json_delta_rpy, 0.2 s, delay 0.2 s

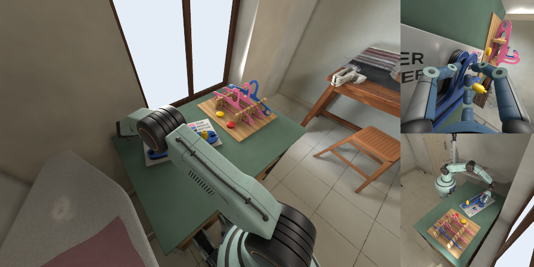R 591 -52 60, 1 -85 -53, -43 -48 77, 20, tips 0 -20 146, 16 8 146, -13 9 146. Base. Camera 40 163 668, 52 -40 -75, -61 -80 0

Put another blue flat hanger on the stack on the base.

{"arm": {"position": {"x": 1.6, "y": 3.8, "z": -0.1}}}
